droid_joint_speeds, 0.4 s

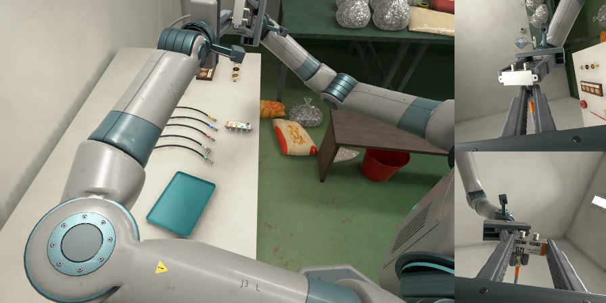R joints 65 20 -25 65 -24 79 -149, 675 -102 1287, -31 80 51, 21 -47 86, 54. L joints 110 34 -92 99 107 -18 91, 695 -70 1279, 40 -89 -20, -8 18 -98, 11. Torso joints 642. Camera 239 440 1584, 43 -49 -76, -75 -66 0

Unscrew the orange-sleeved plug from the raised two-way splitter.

[0.43, 0.10, -0.26, -0.27, -0.32, 0.40, 0.08, 0.66, 0.26, -0.26, 0.03, -0.43, 0.33, -0.95, -0.15, 1.00, -0.001]
